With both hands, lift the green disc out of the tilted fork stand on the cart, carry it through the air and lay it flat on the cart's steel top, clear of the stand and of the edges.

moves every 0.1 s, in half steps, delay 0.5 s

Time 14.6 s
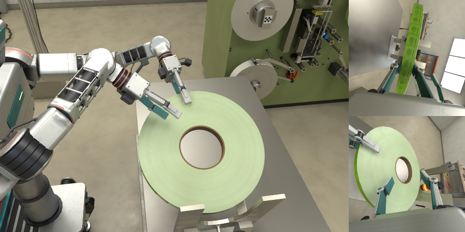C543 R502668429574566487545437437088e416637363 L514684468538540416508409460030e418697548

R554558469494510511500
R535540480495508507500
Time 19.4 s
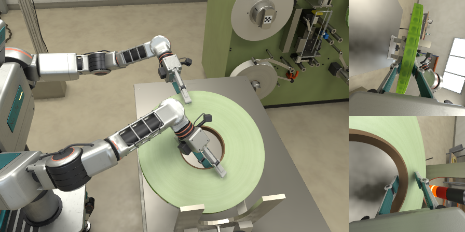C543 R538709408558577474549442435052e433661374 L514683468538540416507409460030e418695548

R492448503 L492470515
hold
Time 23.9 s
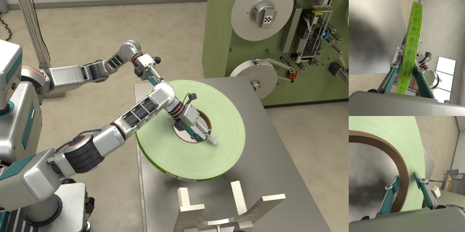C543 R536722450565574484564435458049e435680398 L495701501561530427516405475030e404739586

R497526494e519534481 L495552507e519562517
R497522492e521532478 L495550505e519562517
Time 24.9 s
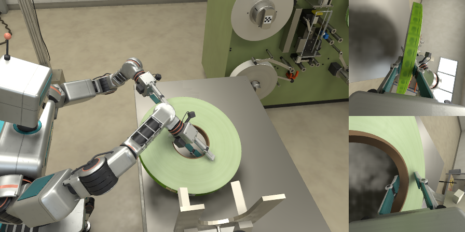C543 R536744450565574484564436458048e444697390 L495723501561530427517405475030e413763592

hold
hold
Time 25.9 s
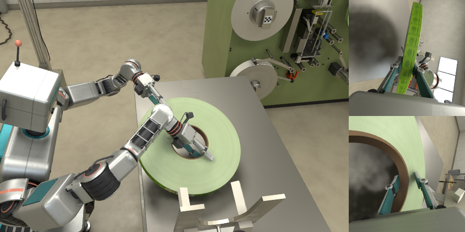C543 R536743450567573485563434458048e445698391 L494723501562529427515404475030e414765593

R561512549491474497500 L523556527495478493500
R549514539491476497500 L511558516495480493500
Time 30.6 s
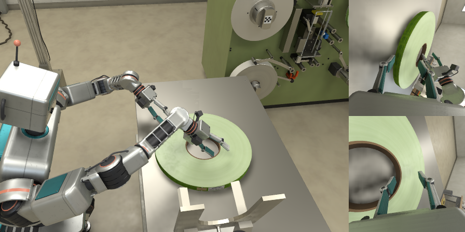C543 R552753470570571497570431483074e450712409 L494757520569555452545416468076e403770602

R458424501 L480432513
R468444501 L485446510
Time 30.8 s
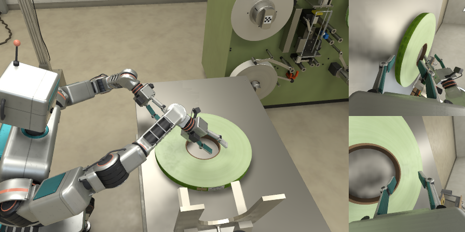C543 R549747470570571497570431483074e449708407 L492755521568556452545417468076e402768603

R480466501 L491466508
R490482502 L494482503
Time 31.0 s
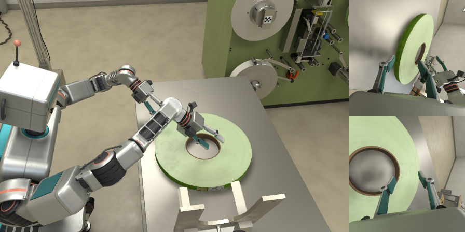C543 R544739470570571497570430483074e446702406 L490749523568556452545417468076e402765604

hold
hold
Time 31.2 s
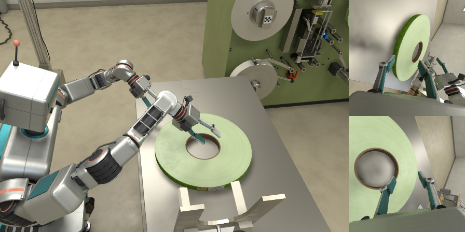C543 R540732470570571497570430483074e444698405 L488743524568556452546417468076e403761605

hold
hold
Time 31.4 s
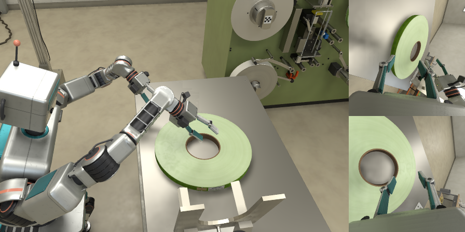C543 R538728470570571497570431483074e443696405 L487740525568556452546417468076e403759605

hold
R502500500 L504498499
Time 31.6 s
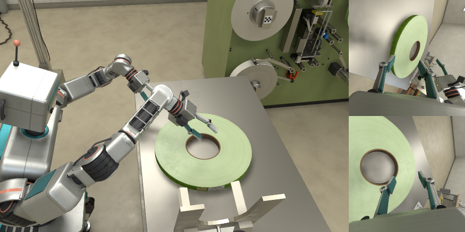C543 R537728470570571497570431483074e443696405 L487739525568556452546417468076e403759605

hold
R502498500
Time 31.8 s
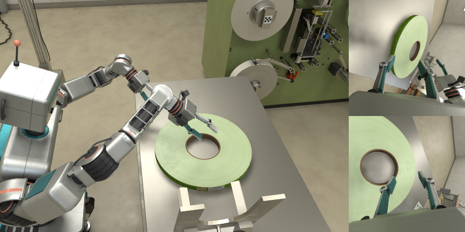C543 R537728470570571497570431483074e443696405 L487739525568556452546417468076e403758605

hold
hold
hold
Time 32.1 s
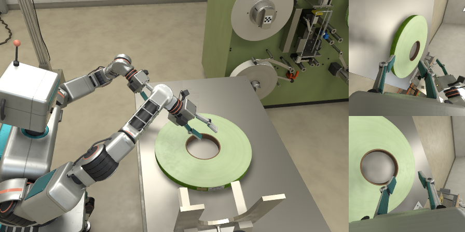C543 R537728470570571497570431483074e443696405 L487739525568556452546417468076e403758605

hold
hold
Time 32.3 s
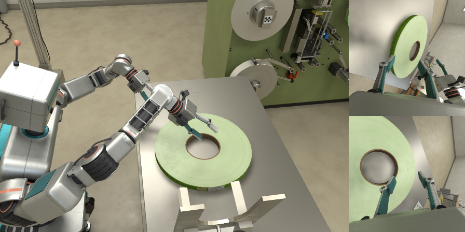C543 R537728470570571497570431483074e443696405 L487739525568556452546417468076e403758605

hold
hold
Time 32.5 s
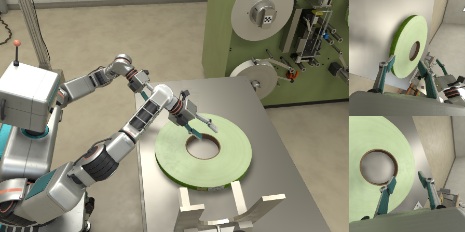C543 R537728470570571497570431483074e443696405 L487739525568556452546417468076e403758605

hold
hold
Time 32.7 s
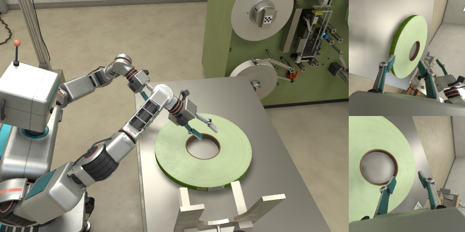C543 R537728470570571497570431483074e443696405 L487739525568556452546417468076e403758605

hold
hold
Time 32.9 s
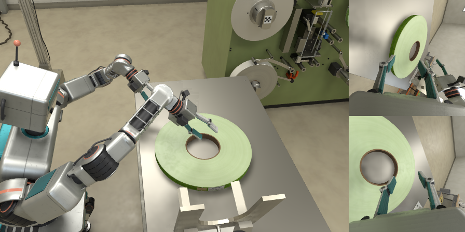C543 R537728470570571497570431483074e443696405 L487739525568556452546417468076e403758605

hold
hold
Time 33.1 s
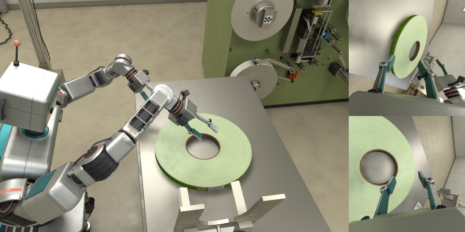C543 R537728470570571497570431483074e443696405 L487739525568556452546417468076e403758605

done
